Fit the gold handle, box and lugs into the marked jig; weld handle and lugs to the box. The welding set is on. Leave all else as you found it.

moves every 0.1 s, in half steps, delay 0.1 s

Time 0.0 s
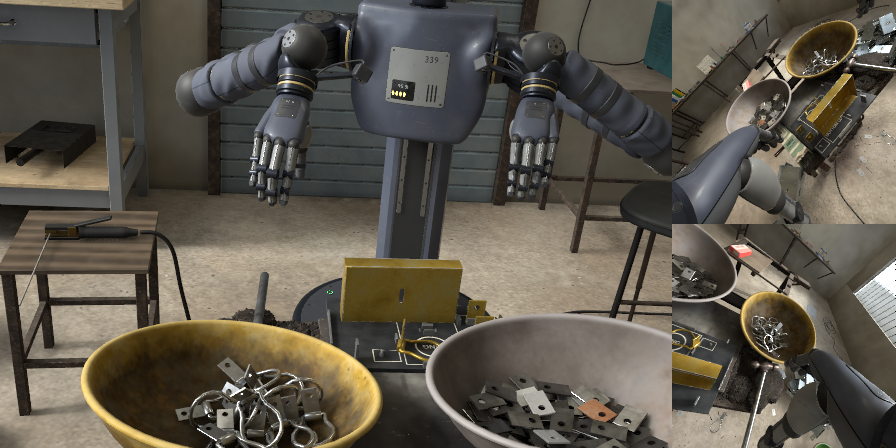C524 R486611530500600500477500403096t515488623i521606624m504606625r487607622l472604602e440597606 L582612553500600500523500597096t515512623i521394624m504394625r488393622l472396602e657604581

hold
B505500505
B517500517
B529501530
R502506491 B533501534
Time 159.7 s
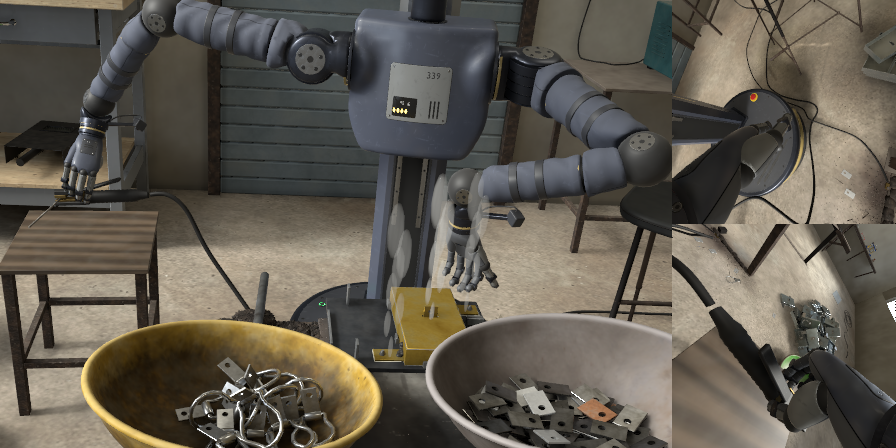C524 R359680672474596513509516402022t521528624i521566625m504563624r488558620l473563609e412572663 L570683578473589462451454426000t564405580i523420605m504416611r487422605l468432591e637601557

R468470540503496506500
R477476529502496504500t496531487
R482482518502496504500t493529488i500479492
R491490511
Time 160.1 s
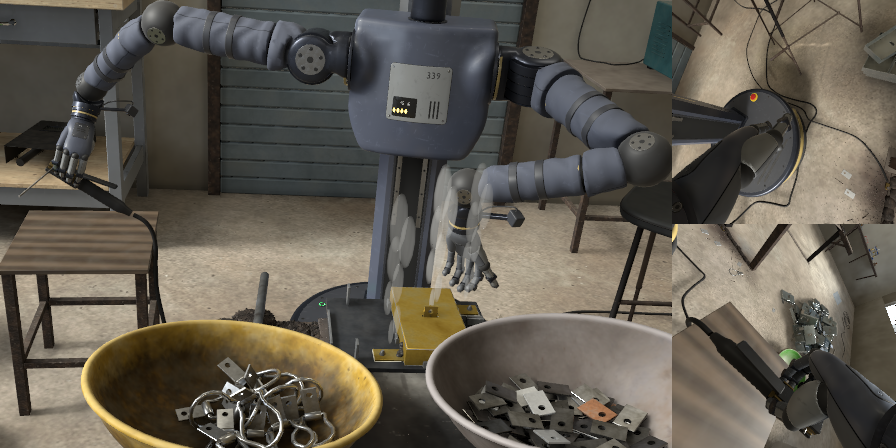C524 R352674681470594513512517402020t524530624i521566625m504563624r488558620l473563609e412577663 L570683578473589462451454426000t564405580i523420605m504416611r487422605l468432591e637601557

Rt493529488m501491497r500499500
hold
Rt491530488r501498500
hold
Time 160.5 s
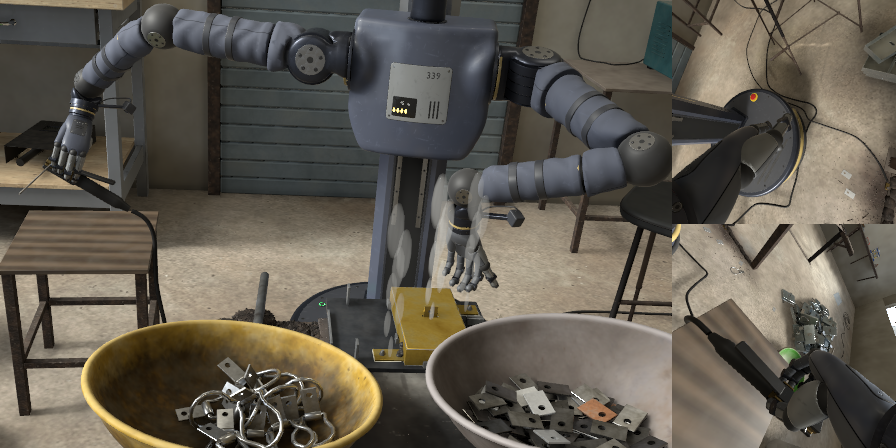C524 R351673682469594513512518402021t523529624i521566625m504564624r488558620l473563609e412578663 L570683578473589462451454426000t564405580i523420605m504416611r487422605l468432591e637601557

hold
Rt491530487r500496499
hold
R502492500
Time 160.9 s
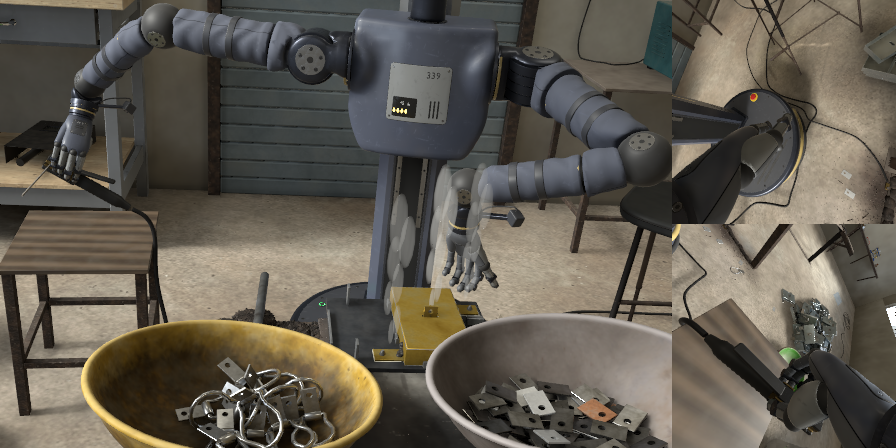C524 R351673682469594513512518402021t521529624i521566625m504564624r488559621l473563609e412578663 L570683578473589462451454426000t564405580i523420605m504416611r487422605l468432591e637601557

R502492500500500500500t490530487
hold
hold
Rt490531487i499481493
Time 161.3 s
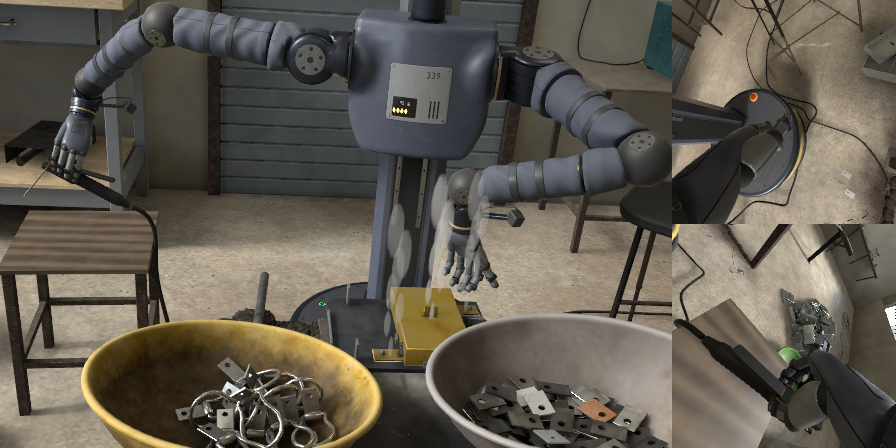C524 R351672682468594513512518402021t520528624i521565625m504564624r488559621l473563609e412577663 L570683578473589462451454426000t564405580i523420605m504416611r487422605l468432591e637601557

hold
hold
hold
R500500502t490531487m501491497r501494497 L502504500
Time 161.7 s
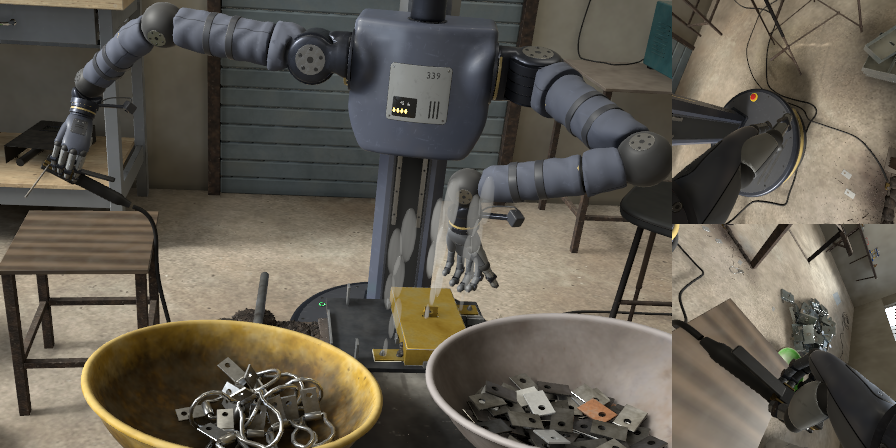C524 R351673682468594513512517402021t519528624i521565625m504564624r487560621l473563609e412577663 L570683578473589462451454426000t564405580i523420605m504416611r487422605l468432591e637601557

R500512502e500514500 L502516500e502514500
R502528500e500528500 L500532500e500530500
R502540500e500538500 L500544500e500540500
R500536500e500538500 L500540500e500538500
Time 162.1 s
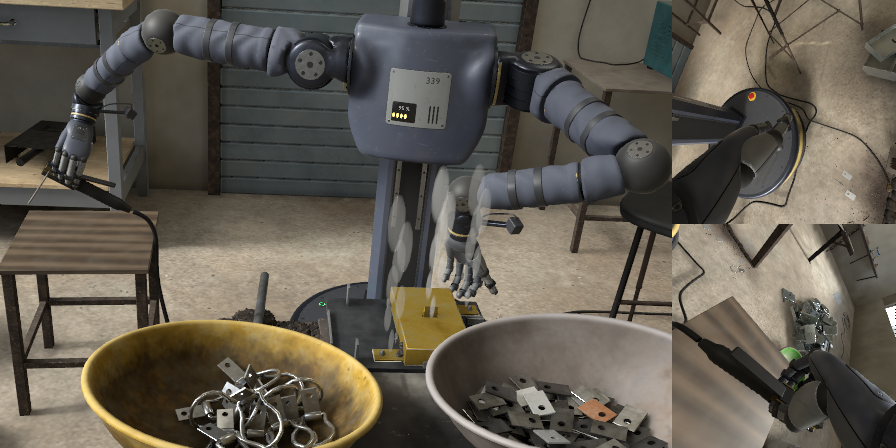C524 R351678682469594513512517402022t518528624i521565625m504564625r488560621l473563609e412581663 L570688578473589462451454426000t564405580i523420605m504416611r487422605l468432591e637604557

R500530500e500534498 L502536500e502534500
R502526500e500530498 L500532500e502532500
R502526500e500528500 L500530500e502530500
R500526500e500526502 L500530500e502530498
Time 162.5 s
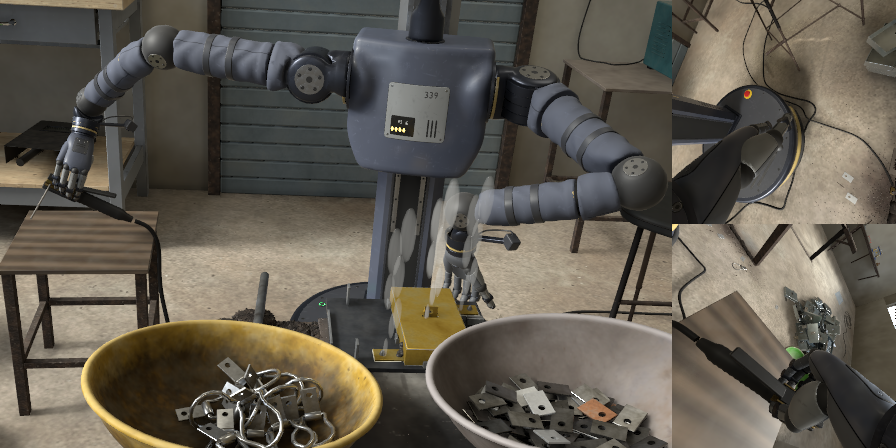C524 R351686682469594513512517402022t517528624i521565625m504565625r488561621l473563609e412591663 L570696578473589462451454426000t564405580i523420605m504416611r487422605l468432591e637614557

R500524502e502526502 L502528500e502530500
R500514500e502518500 L502518500e504522500
L500506500
hold
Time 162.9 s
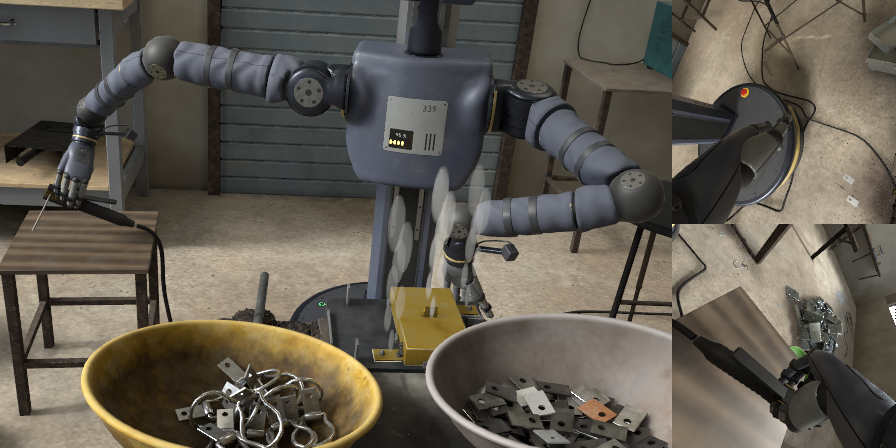C524 R351690682469594513512517402022t516528624i521565625m504565625r488559620l473563609e412595663 L570700578473589462451454426000t564405580i523420605m504416611r487422605l468432591e637618557

hold
hold
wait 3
R502502502
R502506502498500498500
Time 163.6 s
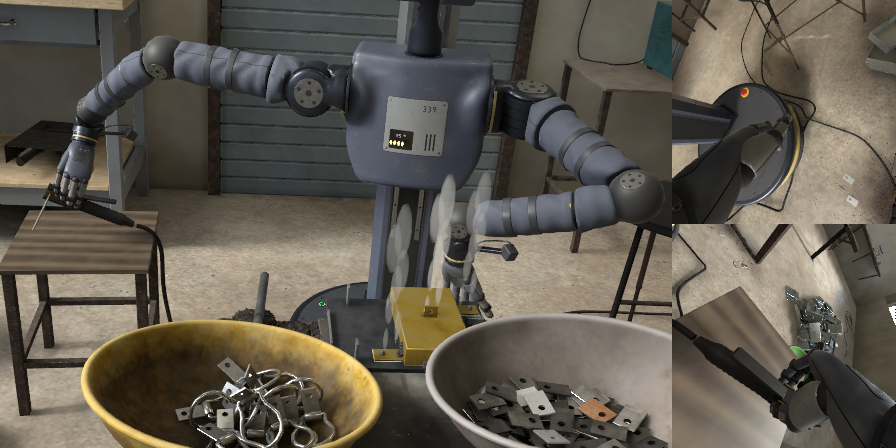C524 R351690682469594513512517402022t516528624i521565625m504565625r488559620l473563609e412595663 L570700578473589462451454426000t564405580i523420605m504416611r487422605l468432591e637619557

R502512500496500498500
R504518500494498499500
R504524502492498497500t492531487i499483494r501494497
R504526502492500497500
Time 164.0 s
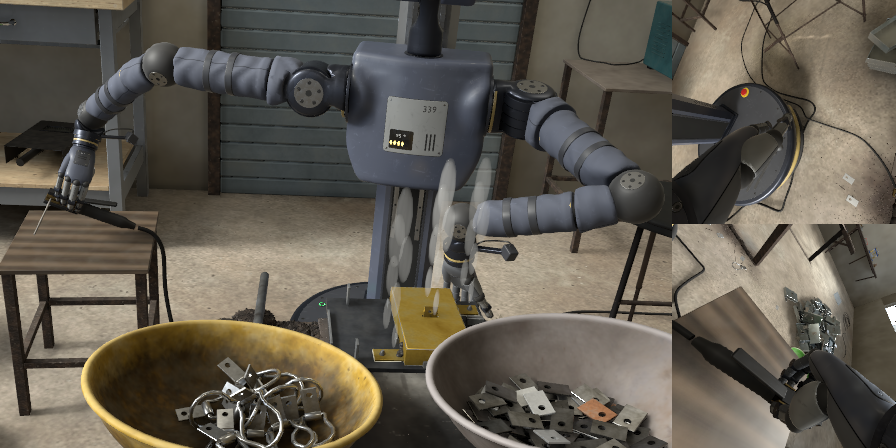C524 R351693682470595510512514402022t516528624i521565625m505565625r488559621l473563609e411600663 L570700578473589462451454426000t564405580i523420605m504416611r487422605l468432591e637619557

R502526500494500499500
R502524502496500498500
R502526502
R502526502498500500500t496530488e505526509
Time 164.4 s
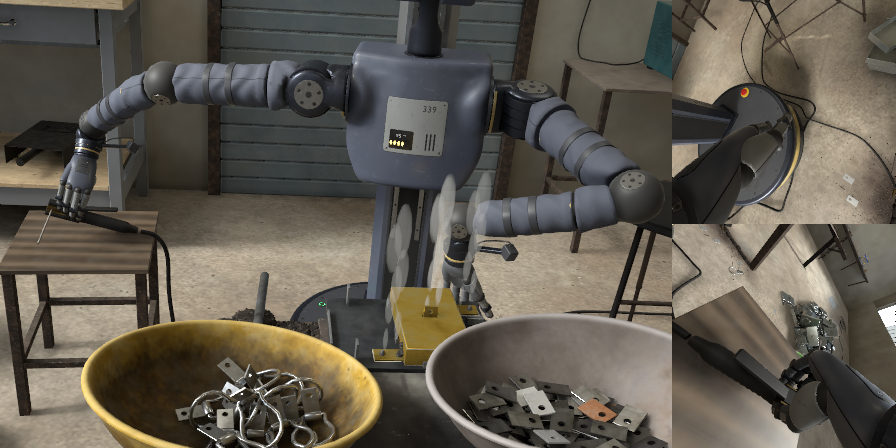C524 R352699682472596505512509401022t513528624i520565625m505566626r489560621l473563609e412610664 L570700578473589462451454426000t564405580i523420605m504416611r487422605l468432591e637619557

R502524500
R500522502
R500522500
R500522502t499531487
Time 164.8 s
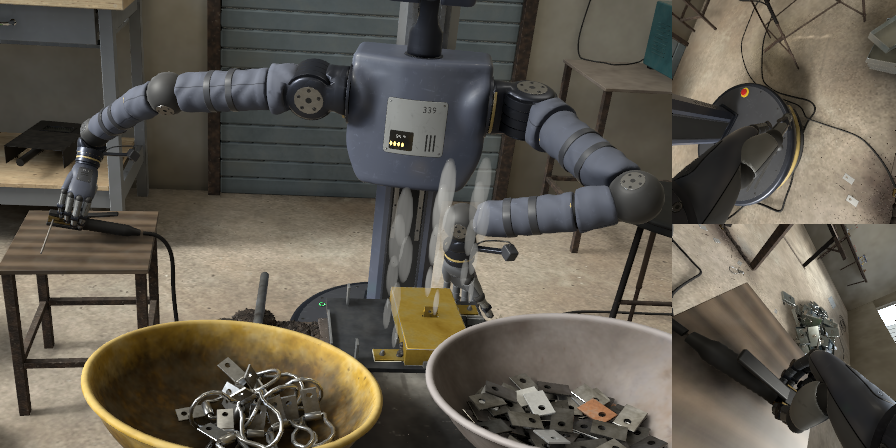C524 R352704682473596504512508401022t512528624i520565625m505566626r488560621l472563609e413616665 L570700578473589462451454426000t564405580i523420605m504416611r487422605l468432591e637619557

R502522502
R502518502500498502500
R500512502t501531488i500484495r500491496
R500508500
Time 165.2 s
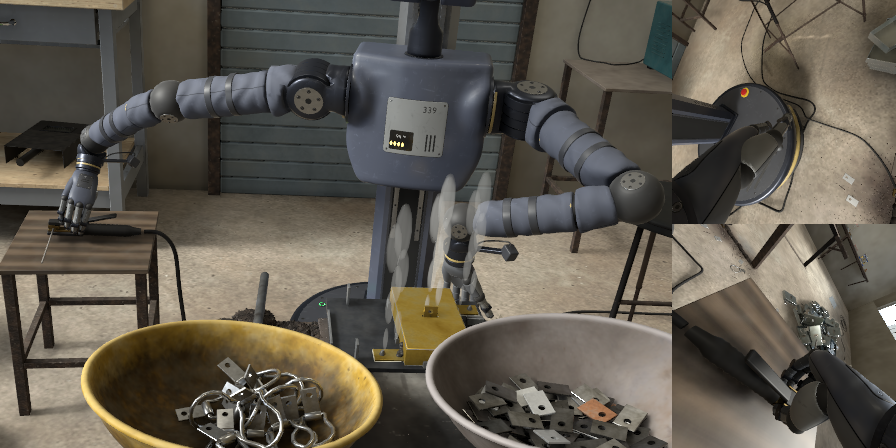C524 R352709682473596504513508401022t511528624i520564624m505566626r488562621l473563609e414621667 L570700578473589462451454426000t564405580i523420605m504416611r487422605l468432591e637619557

R500504500
hold
Rt503532488i500485495r501490495
hold
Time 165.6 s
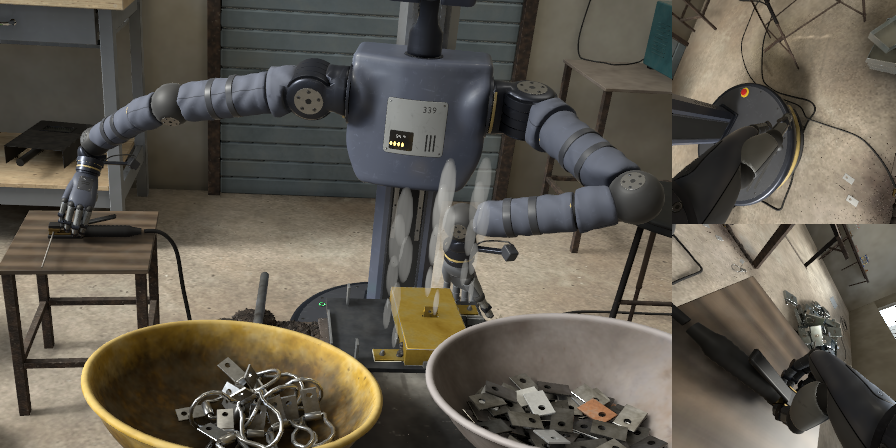C524 R352710683473596504513508401022t511527624i520564625m505565625r488561621l473563609e414622667 L570701578473589462451454426000t564405580i523420605m504416611r487422605l468432591e637619557

Rt502525492i500489497m500492497r501493497
R500502500t500509498i500496499m500498499r500498499
R500504500t499500500i500501500m500501500r500501500l500501500
Rt499498500i500502500m500502500r500503500l500503500
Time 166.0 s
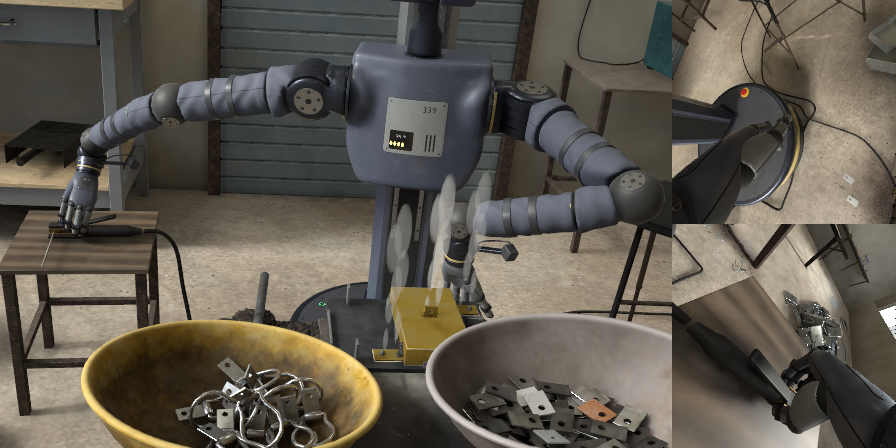C524 R352710683473596504513508401024t512526625i520564625m505566626r488562621l473563609e415623667 L570700578473589462451454426000t564405580i523420605m504416611r487422605l468432591e637619557

Rt499498499i500503500m500504500r500504500l500504500
Rt500497499i500504500m500504500r500504500l500505500
R500498500t502489500i500513501m500511500r500512501l500515500
R500496500m499510500r500512501l500514500
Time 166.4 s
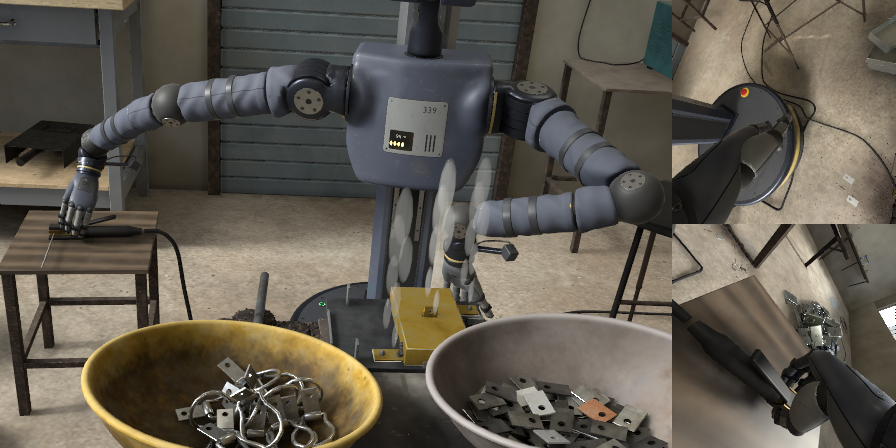C524 R352710683472596504513508401030t511523624i520568625m505569626r488566621l473567609e415622667 L570700578473589462451454426000t564405580i523420605m504416611r487422605l468432591e637619557

R500494500t503493500r500511500l500510499
R500494500t502498500i501502500
R500494500t501500500
R500488500
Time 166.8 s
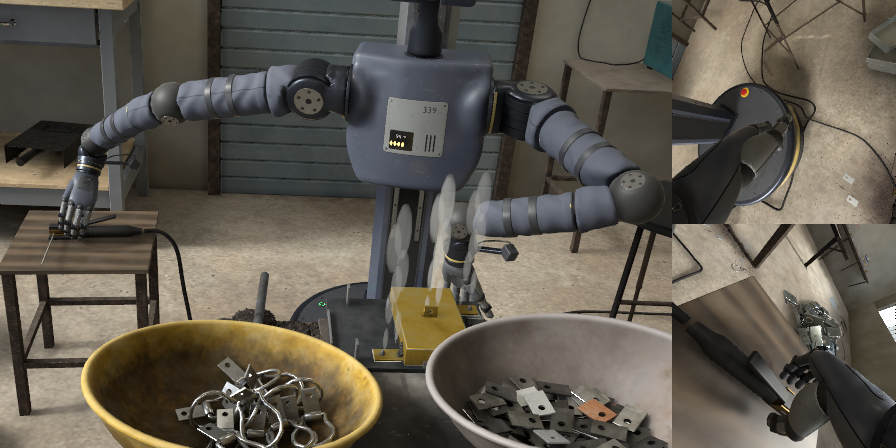C524 R352709683472596504513508401050t514514624i521579626m504579626r488579621l473581609e414621667 L570700578473589462451454426000t564405580i523420605m504416611r487422605l468432591e637619557

R500482500
R500470500
R502460500
R507448495
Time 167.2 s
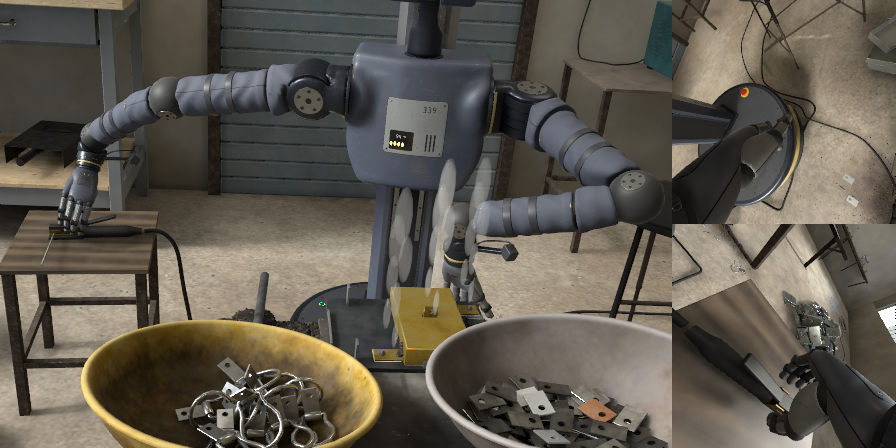C524 R352706683472596504513508401050t515514624i521579626m504579626r488580621l473582609e413617666 L570700578473589462451454426000t564405580i523420605m504416611r487422605l468432591e637619557

R517442492
R531436486
R540434483
R544436479
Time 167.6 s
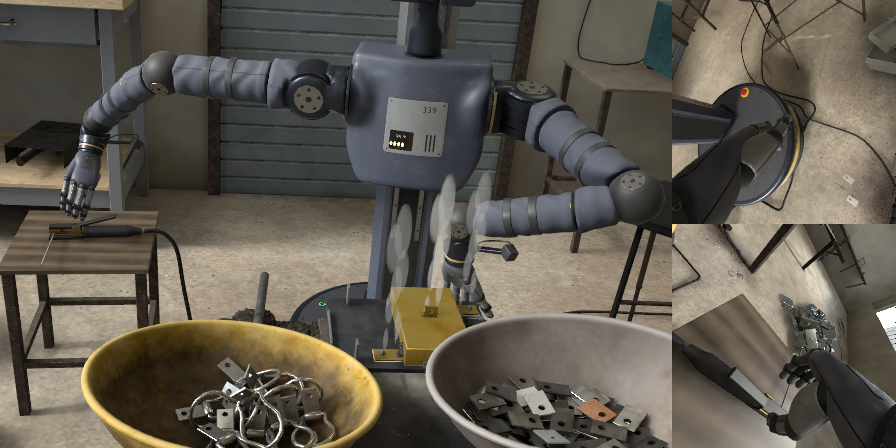C524 R356694681472596504513508401050t515514624i521579626m504579626r488580621l473582609e411600662 L570701578473589462451454426000t564405580i523420605m504416611r487422605l468432591e637619557

R542442481
R533456486
R521470492
R509486495
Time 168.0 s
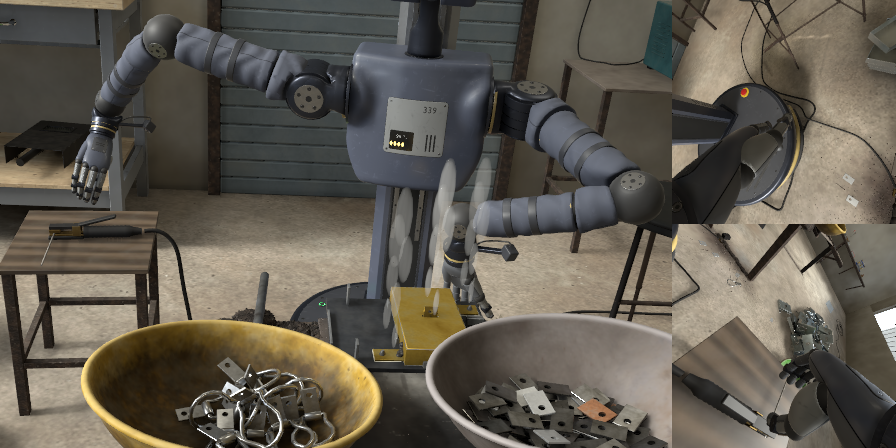C524 R365681677471596504513508401050t515514624i521579626m504579626r488580621l473582609e414580658 L570701578473589462451454426000t564405580i523420605m504416611r487422605l468432591e637619557

hold
hold
hold
hold
hold
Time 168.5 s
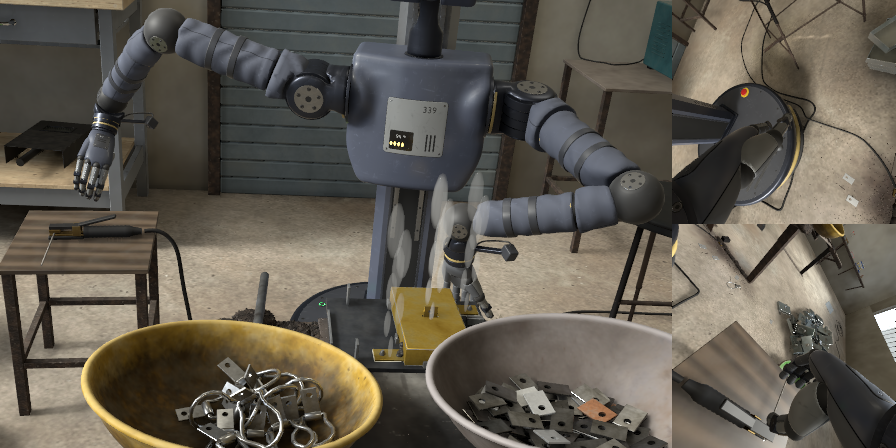C524 R365680676472596504513508401050t515514624i521579626m504579626r488580621l473582609e414580658 L570700578473589462451454426000t564405580i523420605m504416611r487422605l468432591e637619557

R500502502
R500504502
R500502500
hold
hold
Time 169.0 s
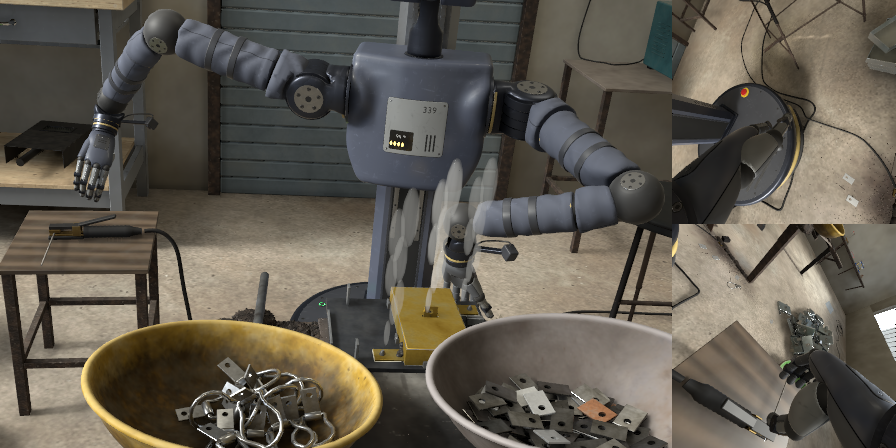C524 R365680677472596504513508401050t515514624i521579626m504579626r488580621l473582609e414580658 L570700578473589462451454426000t564405580i523420605m504416611r487422605l468432591e637619557

R500500500
hold
hold
hold
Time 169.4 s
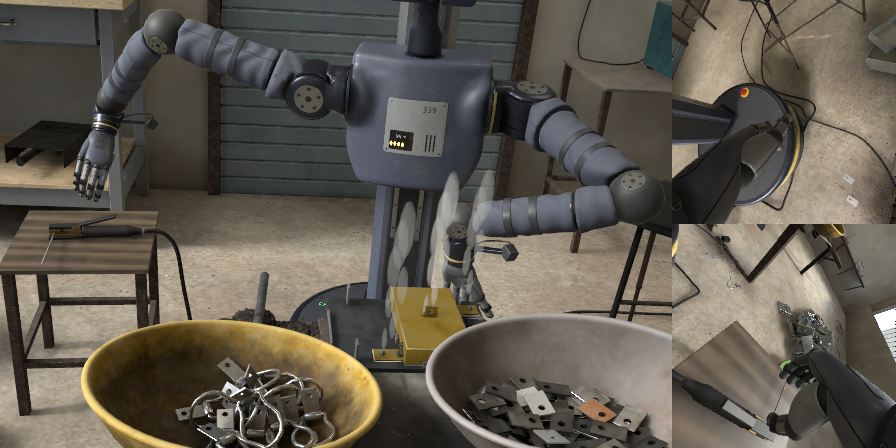C524 R365680677472596504513508401050t515514624i521579626m504579626r488580621l473582609e414580658 L570700578473589462451454426000t564405580i523420605m504416611r487422605l468432591e637619557

hold
hold
hold
hold
